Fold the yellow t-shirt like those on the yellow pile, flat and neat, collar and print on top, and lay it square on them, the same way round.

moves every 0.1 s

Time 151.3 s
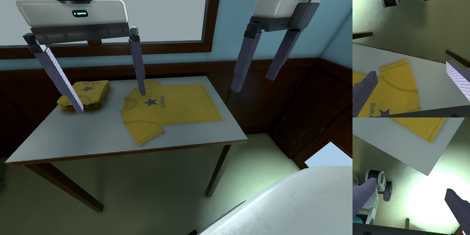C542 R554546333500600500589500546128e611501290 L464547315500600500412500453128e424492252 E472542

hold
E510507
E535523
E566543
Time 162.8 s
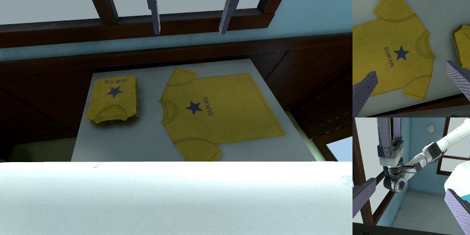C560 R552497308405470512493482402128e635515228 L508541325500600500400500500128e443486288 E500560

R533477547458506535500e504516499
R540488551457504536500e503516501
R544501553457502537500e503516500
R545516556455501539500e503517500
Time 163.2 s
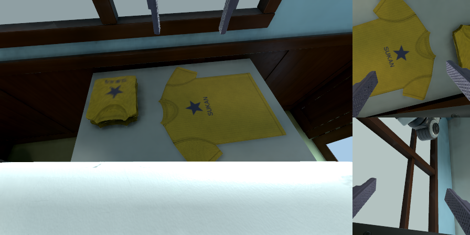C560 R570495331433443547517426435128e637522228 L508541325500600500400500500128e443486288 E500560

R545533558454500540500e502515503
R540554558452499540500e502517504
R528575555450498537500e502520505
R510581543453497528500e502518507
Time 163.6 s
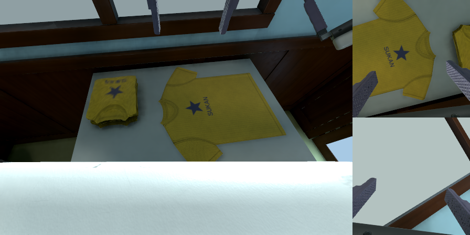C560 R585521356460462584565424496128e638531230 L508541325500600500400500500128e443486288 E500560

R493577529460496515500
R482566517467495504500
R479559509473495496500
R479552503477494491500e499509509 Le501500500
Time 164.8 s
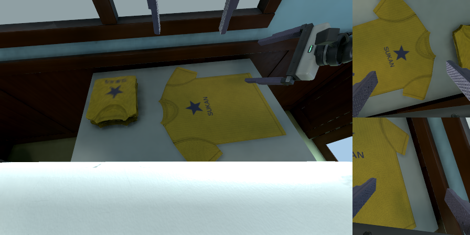C560 R572583352456566560527446580128e636541244 L508541325500600500400500500128e443486288 E500560

R515521481486495484500e498499510
R519517481486496485500e498496510
R522513480487496485500e498496509
R525509480487495486500e498495509
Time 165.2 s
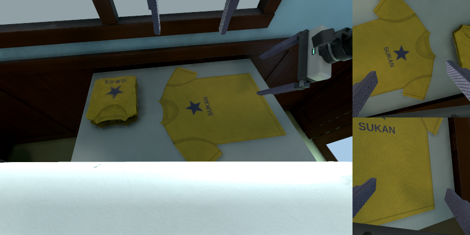C560 R581590343470586542510459591128e635540248 L508541325500600500400500500128e443486288 E500560

R526506480488495487500e498495508
R526503480489496488500e498495507
R525500480489496488500e498496507
R524498481489496490500e498496507
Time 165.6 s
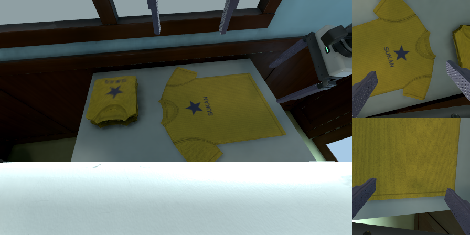C560 R592590334484596525497475597128e634538250 L508541325500600500400500500128e443486288 E500560

R523497482490497491500e499495505
R521495482491497492500e499496503
R519494483491497493500e500496503
R517494485492498494500e499495504
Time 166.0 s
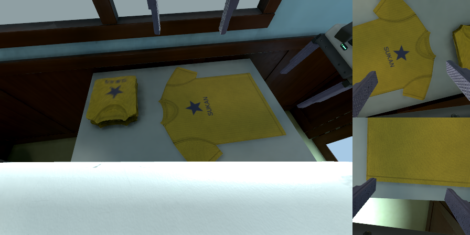C560 R601588326494599510491489599128e634536252 L508541325500600500400500500128e443486288 E500560

R514495487493498496500
R511495489494498497500
R510495491495498497500
R507496493496499497500
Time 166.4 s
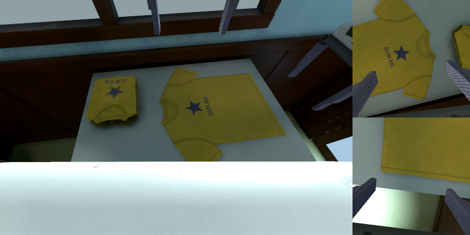C560 R606586322499600502487498599128e634535252 L508541325500600500400500500128e443486288 E500560

R505497495498499498500
R503499497499499499500
hold
R500500500
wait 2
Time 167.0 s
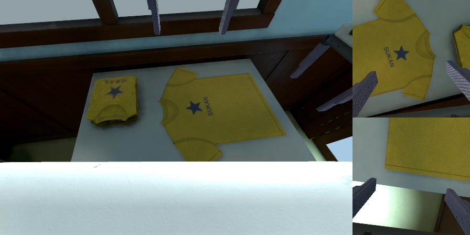C560 R607585321500600500486500599128e634535252 L508541325500600500400500500128e443486288 E500560

R500503500500500500494 L499507498500504500494
R500506499500500500488 L498514496500507500488
R500508499 L497517496500509500500
R499508500500501500482 L498519495500510500482
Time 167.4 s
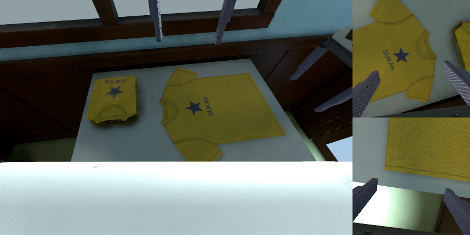C560 R607588320500600500486500599116e634535252 L507546324500600500400500509116e441487290 E500560

R499510500 L497521494500511500500
R499511500500500500495 L496523494500512500495
R500511499 L496525494500513500500e491507505
R500511500500500500494 L496526493500514500494e491508505
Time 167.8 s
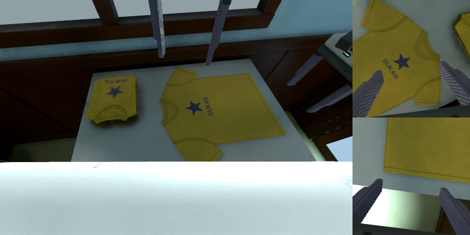C560 R607592320500600500487500599105e634536251 L505557321500600500404500527105e436491292 E500560

R499512500 L496527493500515500500e491510506
R499513500500500500494 L495529493499515500494e491512506
R499513500 L495530493500515500500
R499513499500500500494 L495530492500515500494
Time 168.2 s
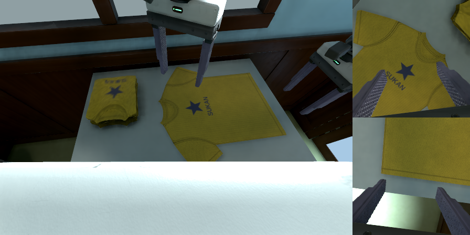C560 R606598320500600500487500599093e634537251 L503569318500600500413500549093e432496295 E500560

R499513499 L495530492500516500500
R500514500500500500494 L495531492500516500494
R500514500 L495531492500516500500e495513506
R499514499500500500494 L495531492500517500494e496512505
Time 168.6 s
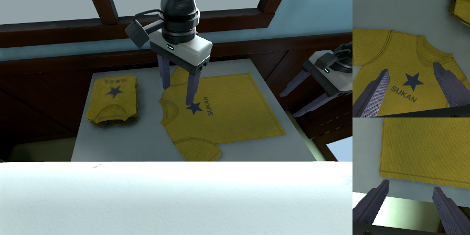C560 R606604320500600500487500599081e634539251 L501583314500600500428500569081e429502298 E500560

R499513499 L495531492500516500500e495513505
R499514500500500500494 L495531492500516500494
R499513500 L495530493500515500500
R499513500500500500494 L496528493500515500494
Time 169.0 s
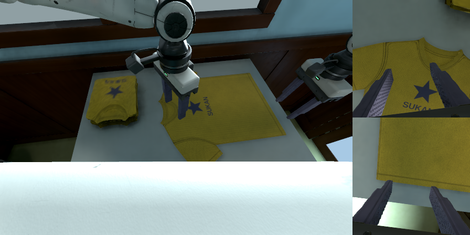C560 R606610320500600500487500599069e634540251 L499597311500600500447500585069e427509300 E500560

R499512500 L496527493500515500500
R500511500500500500495 L496527493500514500495
R500511500 L496526493500513500500e500511503
R499511499500500500494e501499501 L496524494500512500494e500510503
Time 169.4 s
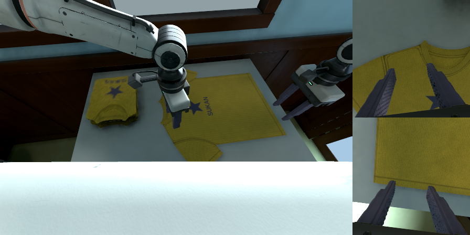C560 R605615320500600500487500599058e634541251 L497609308500600500467500594058e427515302 E500560

R499510499 L496521494500511500500e500511503
R499508500500500500494 L497519495500510500494e500509502
R500508500 L497518496500509500500
R500507500 L498515496500508500500
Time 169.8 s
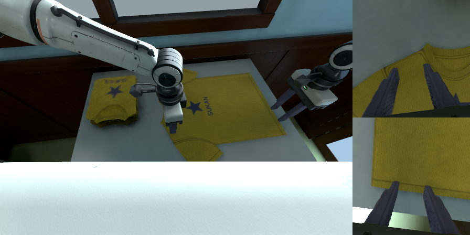C560 R605619320500600499487501599046e634541252 L496618306500600500483500598046e427520303 E500560

L499508498500505500500
R500501500
L500500500
hold
hold
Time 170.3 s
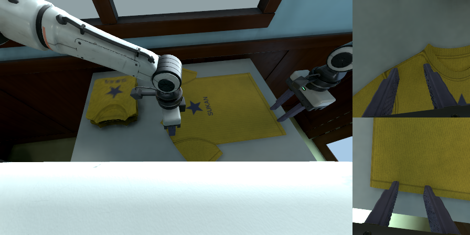C560 R605620320500600500487501599046e634541252 L495620305500600500487500599046e427521303 E500560

R500503500 L500503500
R500506499 L501506500
R500508499 L501508500
R501508500501500500500 L501508500500499499500
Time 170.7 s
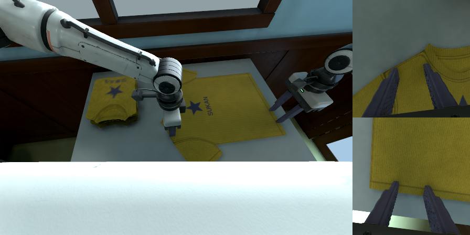C560 R605622319500600499487501599046e634542252 L496622305500600500487500599046e428522304 E500560

R500508500 L501508500
R500506500 L501506500
R500504500 L501503500
L500501500
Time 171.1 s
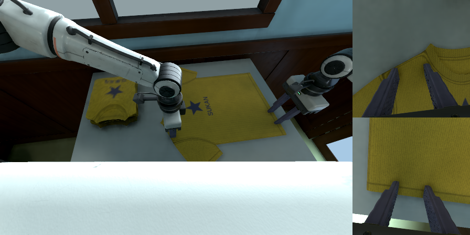C560 R605625320500600500487500599046e634542252 L496625305500600500486500599046e428524304 E500560

hold
hold
R500500500 L500501500
R500501500 L500503500
R500502500 L500504500
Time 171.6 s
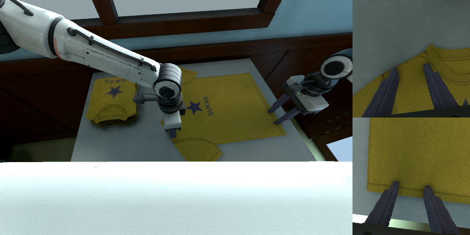C560 R605625320500600500487500599046e634542252 L496625305500600500486500599046e428524304 E500560

R500502500 L500503500
R500502500 L500503500
R500502500 L500504500
R500502500
R500503500
hold
L500503500
R500503500
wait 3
R500503500500500500495 L500504500500500500495
hold
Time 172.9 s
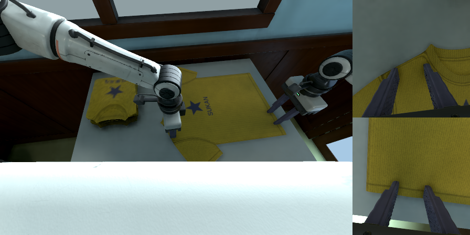C560 R605626320500600501487500599046e634543252 L496626305501600501486499599046e429525304 E500560

L500503500
hold
hold
hold
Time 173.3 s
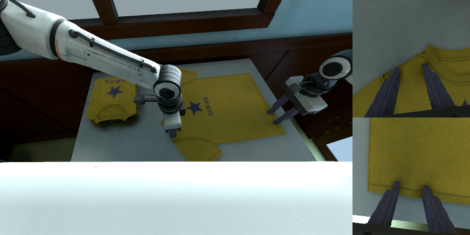C560 R605626320500600501487500599041e634543252 L496626305501600501486500599042e429525304 E500560

R500503500500500501495 L499503500500500501495
hold
hold
L499504500499500500500
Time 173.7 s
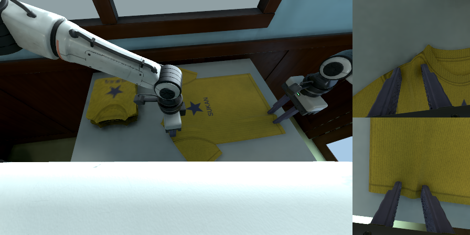C560 R605626320500600501487499599037e634543252 L496626305500600501486499599037e429525304 E500560

R500503500500500500496 L499504500499500500496
hold
R500503500500500500497 L499504499500500501497
hold
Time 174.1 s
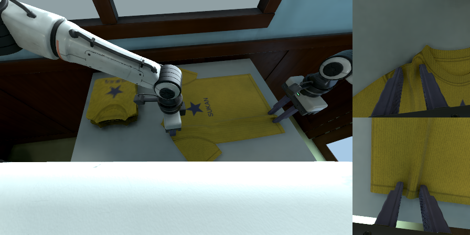C560 R605626320500600501487499599030e634543252 L496626305500600501486499599031e429525304 E500560

R500504500500500500497 L500503499499500500497
hold
R500503499 L499504500
hold
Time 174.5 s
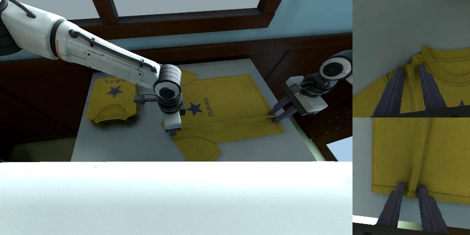C560 R605626320500600501487499599027e634543252 L496626305501600500486500599028e428525304 E500560

R500503500
hold
R500503500499500500496 L499505500500500501495
hold
R500504500 L499504500
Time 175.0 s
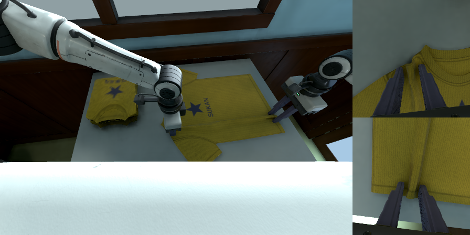C560 R605626320500600500487500599027e634543252 L496626305500600501486500599028e429525304 E500560

hold
R500503499500500500497
hold
R500504500500500500497 L499504499500500500495
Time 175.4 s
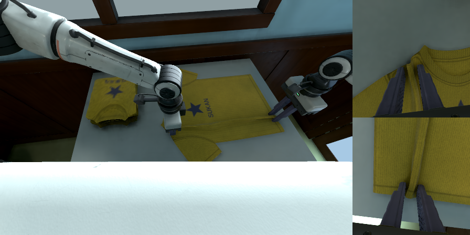C560 R605626320500600501487499599018e634543252 L496626305500600501486499599019e429525304 E500560

hold
hold
hold
R500503500499499501495 L499505500499500501495
hold
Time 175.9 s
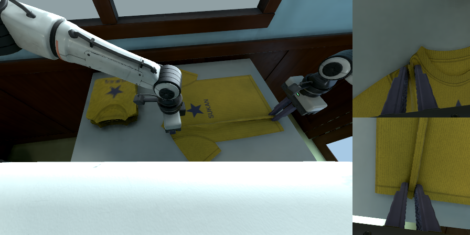C560 R605626320500600500487500599014e634543252 L496626305501600501486499599014e429525304 E500560

R501504500500500500500
L499504499
R501503499500500500496 L499504499500500500496
hold
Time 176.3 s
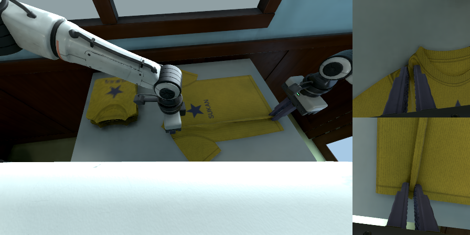C560 R605626320500600501487499599011e634543252 L496626305501600501486499599011e429525304 E500560

R500504499499500500497 L499503500499500501497
hold
L500504500500500500497
L500504500500500500500
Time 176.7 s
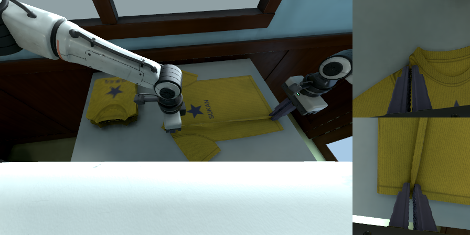C560 R605626320500600500487500599007e634543252 L496626305500600501486499599004e429525304 E500560

hold
hold
hold
L499503500
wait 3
R500503500 L499504500
hold
R500504500
R500504499
R500504500500500500500 L499503500
R500503500
hold
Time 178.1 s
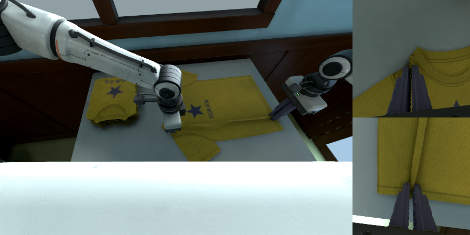C560 R605626320500600501487500599007e634543252 L496626305501600500487500599004e429525304 E500560

R500504500 L499504500
hold
hold
L499503500
R501503499
hold
R500504499 L500504500
hold
hold
L499503500
hold
hold
hold
hold
hold
hold
L499504500
hold
L499503500
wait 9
L500504500
hold
L499503500
hold
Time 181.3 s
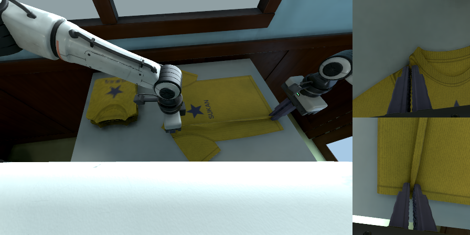C560 R605626320500600501487499599007e634543252 L496626305501600500487500599004e429525304 E500560

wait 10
R500502499 L499502500
R500500500 L499499500
R501496500 L499495500
R501491500 L500491501
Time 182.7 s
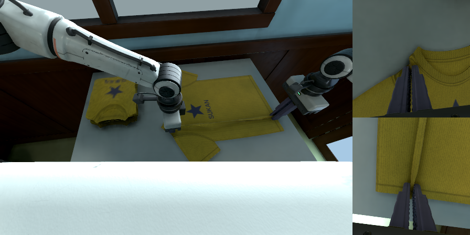C560 R605624319500600500487500599006e634542252 L496624305500600500486500599004e428524304 E500560

R500487501500500500495 L500487501
R500485502 L499485501
R500483501 L499483501
R500481501 L500481501
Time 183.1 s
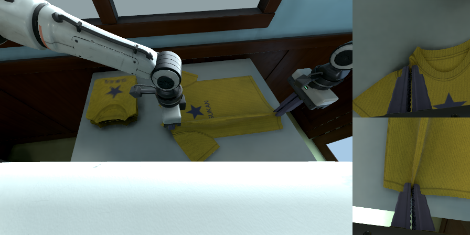C560 R605617320500600500487500599004e634541251 L496617305500600500487500599004e426521303 E500560

R500479502 L500479501
R500478502 L499478502e499487497
R500477502 L499477502e498485496
R500477502 L499477502499500501500
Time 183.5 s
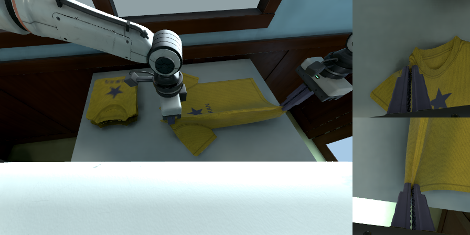C560 R605607321500600500487500599004e634539251 L495607306500600500486500599004e425515302 E500560

R500478501 L499477501
R500478502 L500478501
R500478502499501500500 L499478502
R500479501 L499479502
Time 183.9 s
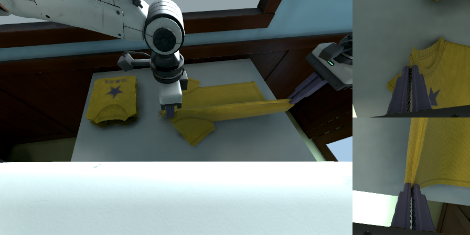C560 R605597322500600500487500599004e634538253 L495597307500600500486500599004e423511300 E500560

R500481501 L500481501
R500483501 L499483501
R500484502 L500484501e499490496
R500487501 L499487501
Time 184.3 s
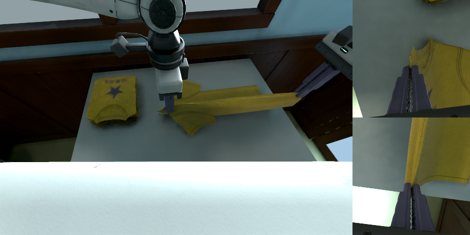C560 R605590322500600499487500599004e633536254 L495589307500600500486500599004e422507298 E500560

R500493500 L500493500
hold
L500500500
hold
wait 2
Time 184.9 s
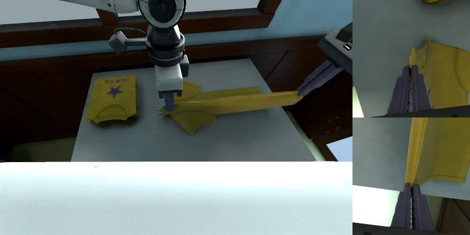C560 R605589322500600499487501599004e633536254 L495588307499600500487500599004e422506298 E500560

R500496499 L499496499
R499491498 L498491498
R498488497 L498488498
R498488497 L497488497
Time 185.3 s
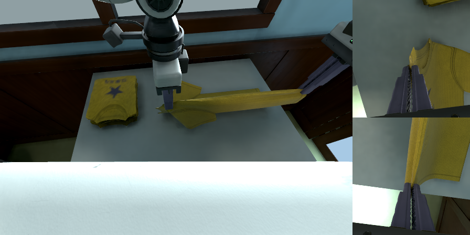C560 R604585321500600500488500599004e633535254 L494584307500600500487500599004e421505297 E500560

R498487497 L497487497
R497485497 L498486496
R497484496e499493500 L497484496
R497483496 L497484496
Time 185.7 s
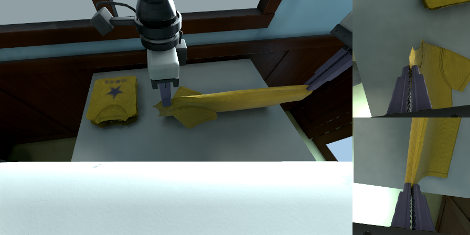C560 R603579320500600500487500599004e633534255 L493578305500600500486500599004e420503296 E500560

R497483496 L497483496
R497482496500499500500 L496482496
R497481496 L496481495
R497481496 L496481495e496490492
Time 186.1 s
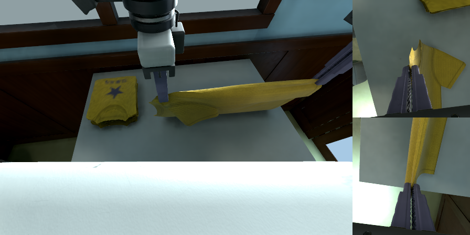C560 R602570318500600500487500599004e633532256 L492570303500600500487500599004e418499293 E500560

R496480495 L497480495
R496480495e499488500 L496480496
R497480495e499483499 L496480496500500500500
R497479495e499481497 L496479495
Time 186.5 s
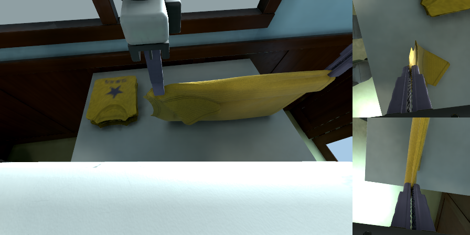C560 R600561316500600500486500599004e632527256 L490561301500600500486500599004e416495290 E500560

R497479495e499481496 L497479495
R497479496e498481497 L496479495
R496480496e497480497 L496480495
R496480495e497481496 L496480495
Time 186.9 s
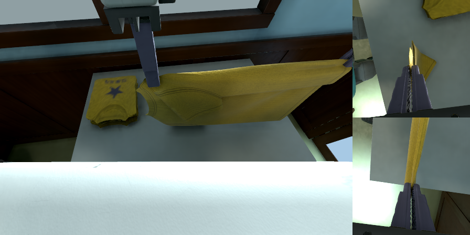C560 R598552314500600500487500599004e631518255 L488551299500600500487500599004e415491287 E500560

R496480495e497481495 L496480495
R497480495e496481495 L497480495
R497480496e496482495 L497481496
R497482496e496483495 L496482496500500500500
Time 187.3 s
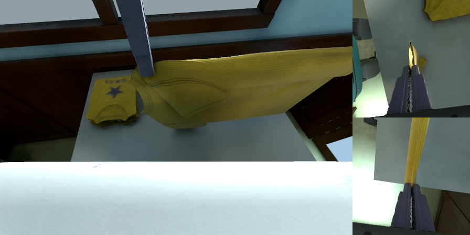C560 R597543311500600500487500599004e629510253 L487543297500600500486500599004e414488284 E500560

R497483496e495483495 L496483496
R497483496e495484495 L497484496
R497483497e495485495 L497484496
R498485497e495486495 L497485496
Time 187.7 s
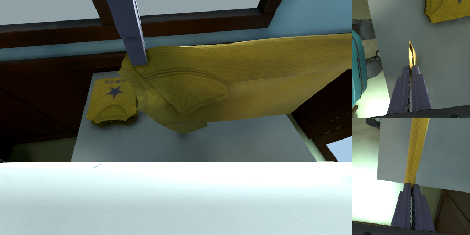C560 R595535310500600500487500599004e627503251 L485536295500600500487500599004e413485282 E500560

R498487496e495488495 L497486497
R498487497e495488495 L498487497
R498488498e495489496 L498489497
R498490498e496491496 L498491498
